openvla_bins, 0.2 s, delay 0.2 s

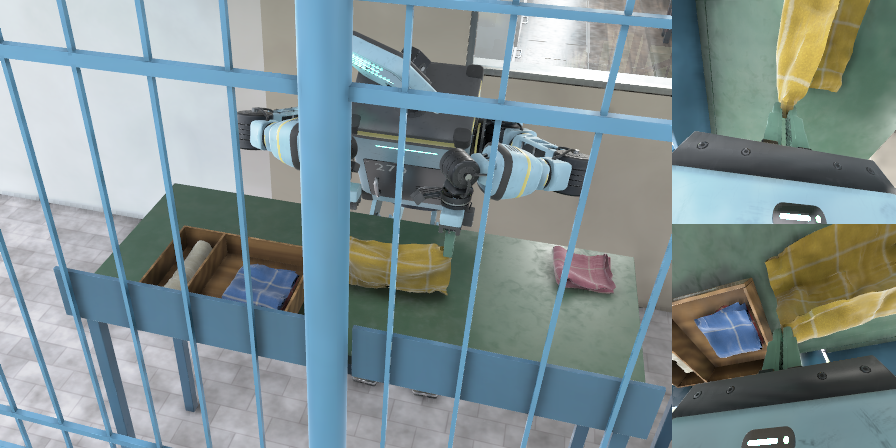R -3 13 1696, -3 87 50, 96 16 -22, 2. L 260 60 1636, -3 87 50, 28 -47 84, 7. Base. Camera 1170, 0 -82 -58

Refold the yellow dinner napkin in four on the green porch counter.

128 141 137 128 128 128 0 128 140 137 128 128 128 15 128 128 128
